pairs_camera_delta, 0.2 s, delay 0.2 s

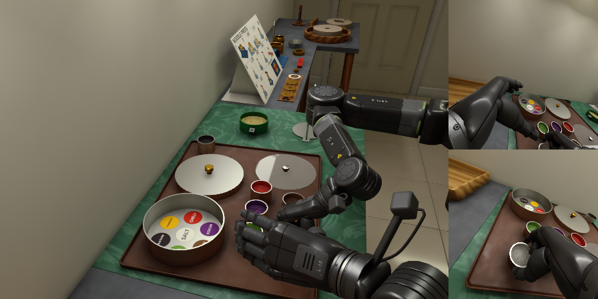R 142 223 821, -13 95 28, -89 -24 38, 36, tips 15 11 124, 15 82 125, 6 44 74, -10 40 66, -22 39 60. L 89 120 580, -8 -4 100, 97 22 9, 96, tips 15 12 123, 21 -106 124, 4 -106 125, -13 -107 122, -28 -104 102. Camera 676, -1 -84 -54

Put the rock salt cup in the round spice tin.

R: position x=+0 y=-2 z=-2 grip=-19 thumb thumb_x=+4 thumb_y=+44 thumb_z=-13 index index_x=+5 index_y=-43 index_z=-14 middle middle_x=+0 middle_y=+0 middle_z=-3 ring ring_x=+0 ring_y=+0 ring_z=-3 little little_x=+1 little_y=+0 little_z=-2 | L: position x=+0 y=+0 z=+0 rotation rx=-0.1 ry=+0.0 rz=+0.1
